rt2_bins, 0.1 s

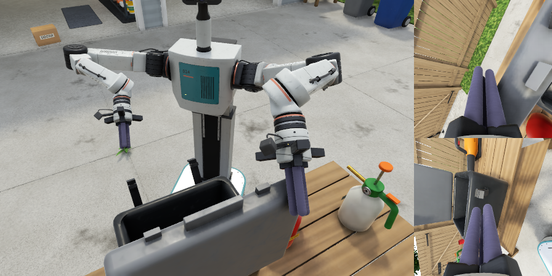R 565 -145 379, 74 39 -55, 22 -91 -35, 9. L 830 451 604, 76 29 -58, -3 -88 -48, 8. Camera 1171 375 1056, -71 -23 -66, -30 95 -1

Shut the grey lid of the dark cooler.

0 129 128 125 129 128 128 255 117 118 129 128 128 128 255
